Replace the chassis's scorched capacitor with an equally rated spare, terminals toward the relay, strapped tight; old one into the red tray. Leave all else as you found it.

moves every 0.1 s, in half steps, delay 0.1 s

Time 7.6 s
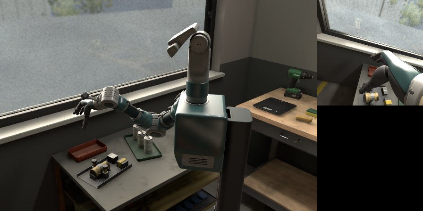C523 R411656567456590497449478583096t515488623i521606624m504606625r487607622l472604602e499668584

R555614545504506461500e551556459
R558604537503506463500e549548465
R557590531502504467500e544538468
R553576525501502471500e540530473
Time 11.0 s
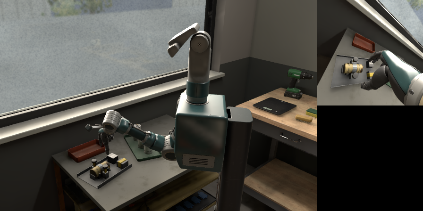C523 R434699580500600500464500593073t515502624i524588626m506592625r490540566l479539560e517689566

R499560491502552501500t500513500i500489500m501488500
R499556491502548501500t500511500i500495500m501488500
R499546491502540501500t500503500i500495500m500495500
R500532494500528500500t500502500m500496500
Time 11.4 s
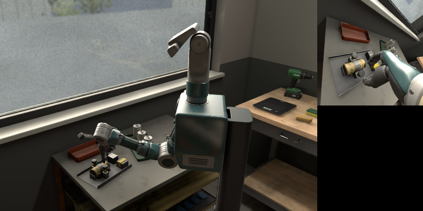C523 R433712579500600500500500600045t515517624i524577626m507577625r490540566l479539560e513692555

R501518496500516500500i500498500
R501508496t500512498i499495499m500493498r500501498l500500498
Rt500502500i500499500m500499500r500501500l500500499
Ri500501500
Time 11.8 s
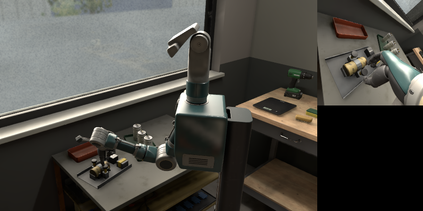C523 R433716578500600500511500599035t515522624i523572625m506572624r490540565l479539559e510692551

Rt500496501m500503501r500500501l500500501
R503500499t500499500i500501500m500501500
R503508499i500499500
R503518499i500499500
R501526498
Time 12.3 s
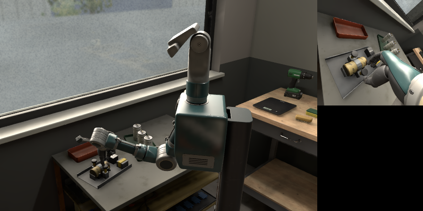C523 R433716578500600500510500599039t515520624i524574625m506574625r490540566l479539560e511692551

R501528498
R501524496e506500502
R503516497e505500504
R503506499e501500503
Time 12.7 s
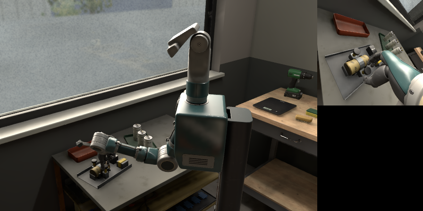C523 R433722578501600500510500599039t515520624i524574625m506574625r490540566l479539560e512693550

hold
hold
Rt500501500i500498500m500499500
R501498498500496500500t500507500i500493500m500493500
R501498498500490500500t500511500i500488500m500488500
